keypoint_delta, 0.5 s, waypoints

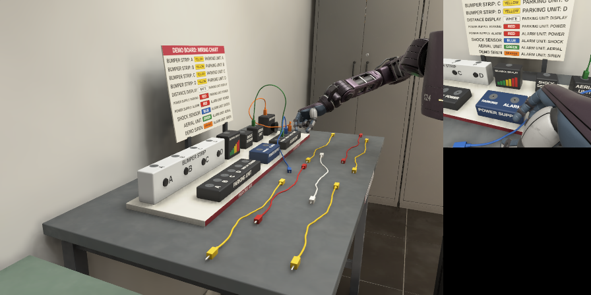R 280 276 1273, -34 75 -56, -86 0 52, 16, tips 13 19 104, 13 59 106, 5 37 62, -8 33 56, -18 33 50. Base. Camera 396, 0 26 97, 100 1 0

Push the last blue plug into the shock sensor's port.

R429536430556506501556508476t501500500i500500500m500500500r500500500l500500500 B500500500
